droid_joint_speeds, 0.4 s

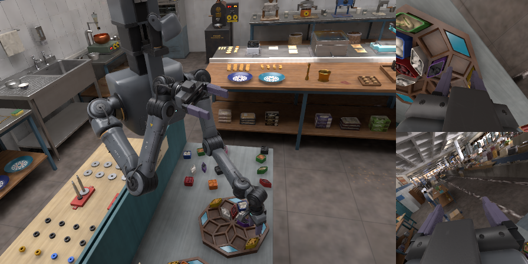R joints 55 1 -34 130 -2 -95 45, 502 -1 775, 95 30 -8, 27 -93 -26, 94. L joints 21 -6 -10 64 25 -85 63, 540 167 75, 0 0 -100, 97 -23 0, 45. Torso joints 602. Base. Camera 1066 -426 1143, -71 44 -55, 57 81 -8

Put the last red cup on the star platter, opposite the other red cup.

[0.00, 0.00, 0.00, 0.00, 0.00, 0.00, 0.00, 0.00, -0.47, 0.22, 0.30, 0.66, -0.37, -0.18, -0.65, 0.52, 0.000, 0.000, 0.000, 0.000]
